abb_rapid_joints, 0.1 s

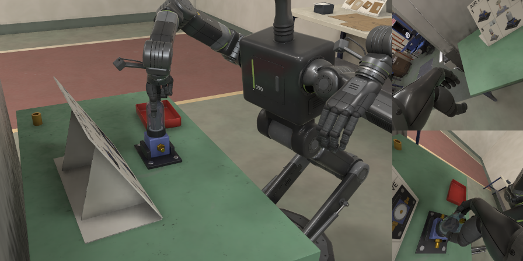R joints 132 -2 -124 65 -51 114 -10, 497 -67 159, 0 0 -100, -49 -87 0, 46, tips 20 15 125, 23 77 125, 5 76 125, -10 40 58, -21 40 53. L joints 18 81 44 115 89 -107 20, 350 458 242, 0 0 -100, -100 0 0, 52, tips 15 -13 124, 21 -80 125, 4 -80 125, -12 -81 122, -28 -83 109. Torso joints 184. Base. Camera 1033 918 652, -51 -73 -45, -82 57 0
T_ROB_R: MoveAbsJ [132.2,-1.6,-123.9,65.2,-50.7,114.3,-10.1], vmax, fine, tool0;
T_ROB_R: g_MoveTo 46.4;
T_ROB_R: Set_thumb [20.5,15.2,124.7];
T_ROB_R: Set_index [23.3,77.3,125.4];
T_ROB_R: Set_middle [4.7,75.9,125.2];
T_ROB_R: Set_ring [-9.7,40.4,58.4];
T_ROB_R: Set_little [-21.3,39.9,52.9];
T_ROB_L: MoveAbsJ [18.2,80.8,43.8,115.4,89.1,-107.4,19.8], vmax, fine, tool0;
T_ROB_L: g_MoveTo 51.8;
T_ROB_L: Set_thumb [14.9,-13.4,124.2];
T_ROB_L: Set_index [21.0,-80.3,125.4];
T_ROB_L: Set_middle [4.1,-80.2,125.2];
T_ROB_L: Set_ring [-12.4,-81.2,121.6];
T_ROB_L: Set_little [-27.5,-83.0,109.3];
Set_torso [184.3];
Set_base [0.0,0.0,0.0];

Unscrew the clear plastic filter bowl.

T_ROB_R: MoveAbsJ [133.8,0.9,-120.6,74.0,-60.6,110.6,-22.2], vmax, fine, tool0;
T_ROB_R: g_MoveTo 31.9;
T_ROB_R: Set_thumb [18.5,22.2,123.7];
T_ROB_R: Set_index [23.3,74.3,124.4];
T_ROB_R: Set_middle [5.7,72.9,124.2];
T_ROB_R: Set_ring [-9.7,40.4,59.4];
T_ROB_R: Set_little [-21.3,39.9,53.9];
T_ROB_L: MoveAbsJ [18.1,80.7,43.7,115.5,89.0,-107.4,19.8], vmax, fine, tool0;
T_ROB_L: g_MoveTo 52.2;
T_ROB_L: Set_thumb [15.4,-13.0,124.2];
T_ROB_L: Set_index [20.9,-80.5,125.4];
T_ROB_L: Set_middle [4.1,-79.8,125.4];
T_ROB_L: Set_ring [-12.4,-80.4,121.6];
Set_base [0.1,-0.1,0.0];
